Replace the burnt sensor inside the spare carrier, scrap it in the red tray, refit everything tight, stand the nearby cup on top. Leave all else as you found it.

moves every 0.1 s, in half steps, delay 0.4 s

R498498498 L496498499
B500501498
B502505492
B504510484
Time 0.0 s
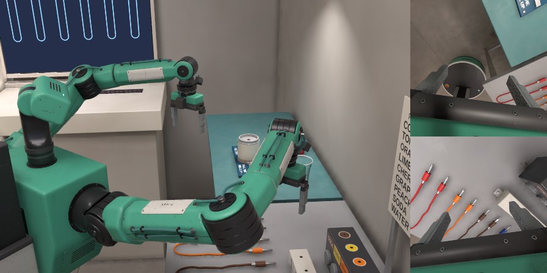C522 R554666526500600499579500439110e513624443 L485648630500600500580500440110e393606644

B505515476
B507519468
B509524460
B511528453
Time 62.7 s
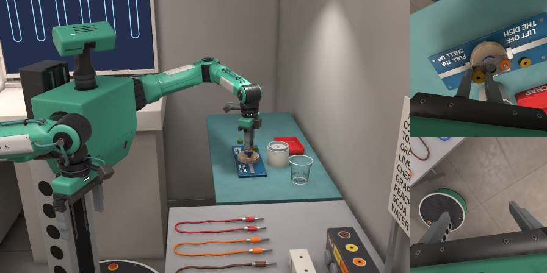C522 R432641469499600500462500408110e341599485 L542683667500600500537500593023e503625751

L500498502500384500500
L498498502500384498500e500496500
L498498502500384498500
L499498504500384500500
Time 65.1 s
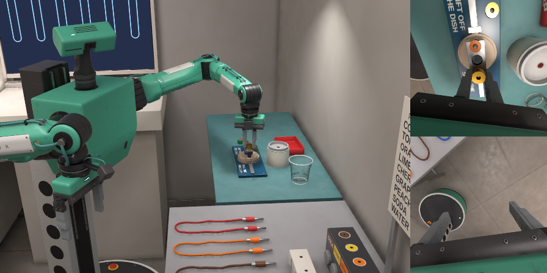C522 R432641469499600500462500408110e341600485 L542683667500600500598500480023e503621750

L498498500500592500509
L498498502500614500500e500504502
L498498502500614500500
L498498502500616500500e502498498
L498500502500616500500
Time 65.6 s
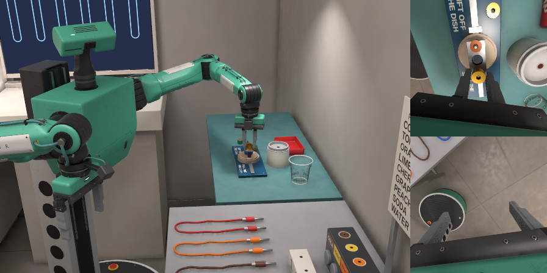C522 R432641469499600500462500408110e341599485 L542683667500600500596500470033e503622750

L498498500500614500500
L498500502500614500500e502502498
L498498502500616500500
L498496502500616500500
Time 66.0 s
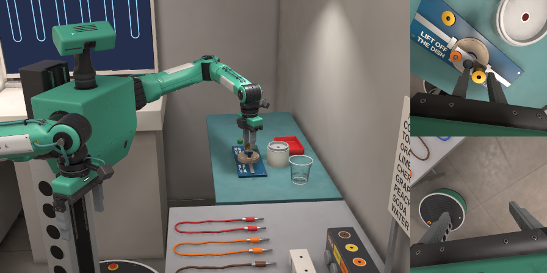C522 R432641469499600500462500408110e341599485 L542683667500600500543500410032e503622751

L498498500500616500500e503498495
L500500502500616500500
L498498502502614498500
L498500502502614498500
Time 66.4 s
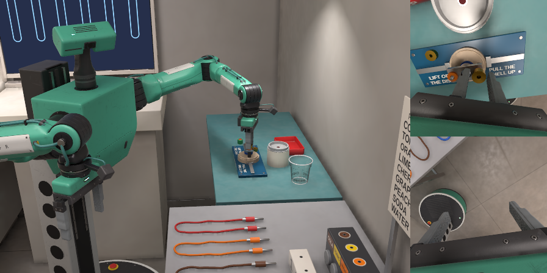C522 R432641469499600500462500408110e341599485 L542683667500600500462500408032e503623751

L498498500500616500500e503500495
L498500502500616500500
L498498502500616500500
L498498502500614500500e502500498
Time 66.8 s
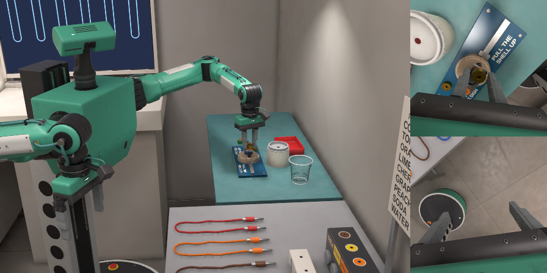C522 R432641469499600500462500408110e341599485 L542683667500600500406500466032e503623751

L500498500500614500500
L500498500500616498500
L498500502500616500500e502502498
L498498502500614500500
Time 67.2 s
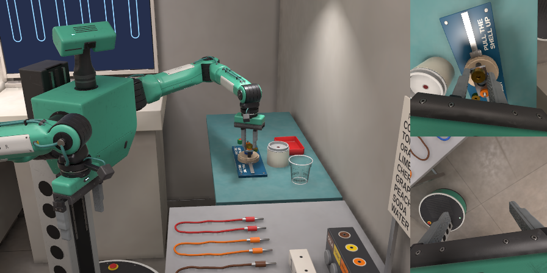C522 R432641469499600500462500408110e341599485 L542683667500600500412500547032e503624751

L498498500500614500500
L498500500500616498500e502502498
L498500502500616498500
L498498502500600500481
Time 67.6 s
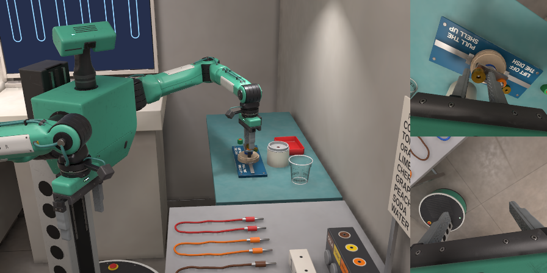C522 R432641469499600500462500408110e341600485 L542683667500600500476500597032e503624751

L498498502500522500500
L500498500500438500500e503494495
L498498500500394500500
L498498502500384500500
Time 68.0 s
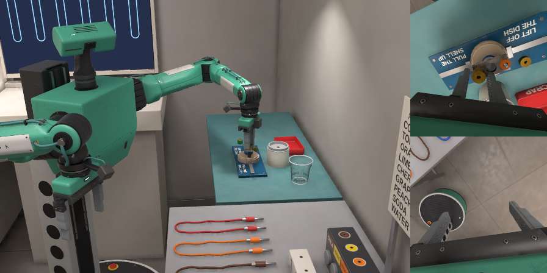C522 R432641469499600500462500408110e341599485 L542683666501600500556500583032e503625751

L498498502500384500500e502496498
L498498502500384500500
L500498502500384500500
L498498502500384500500e502496498
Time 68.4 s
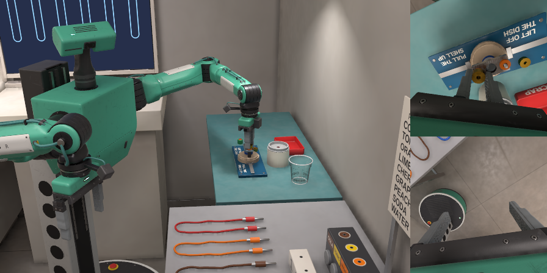C522 R432641469499600500462500408110e341599485 L542683667500600500537500593023e503625751

L498498502500386498500
L498498502500386498500
L498498502498384500500e500498500
L498498502498384500500
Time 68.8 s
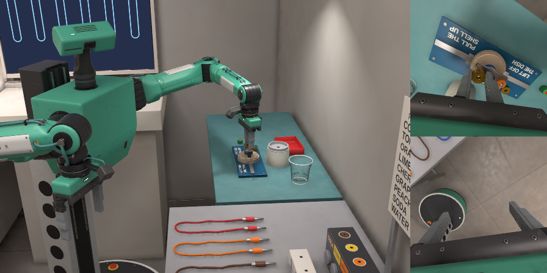C522 R432641468499600500462500408110e341599485 L542683666500600501455499589023e503624750

L498498502500384500500
L498498502500384500500e502498498
L498498502500384500500
L496498503500386500500e500494500
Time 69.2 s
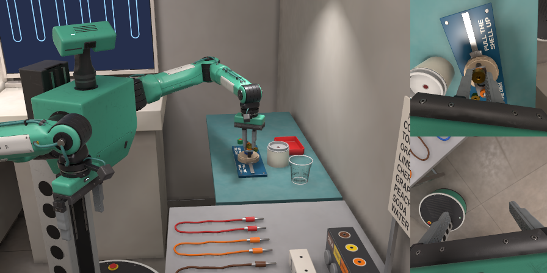C522 R432641468499600500462500408110e341599485 L542683666500600500404500527023e503624750

L496498503500386500500
L496498503500384500500
L496498503500384500500e500496500
L496498503500384500500
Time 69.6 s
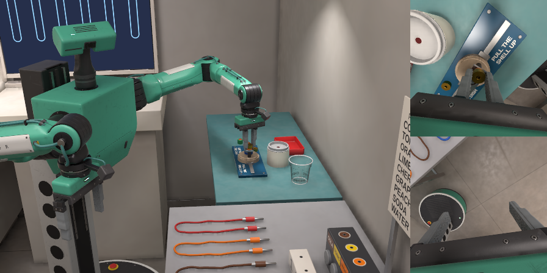C522 R432641469499600500462500408110e341599485 L542683666500600500416500446023e503623750

L496498503500386500500
L496498503498384500500e501494496
L496498503498384500500
L496498501500384500500
